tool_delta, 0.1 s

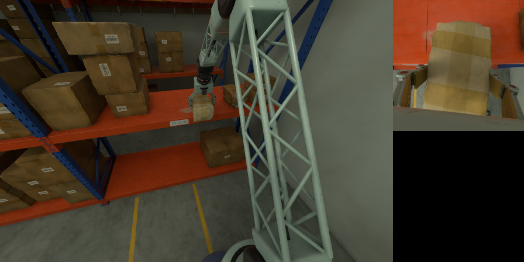R 40 489 941, -3 95 32, 99 -1 10, 148. Base. Head -15 38. Camera 1651, 0 62 79, 100 0 0

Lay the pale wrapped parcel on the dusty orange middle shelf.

R548472514502503496490 B500500500
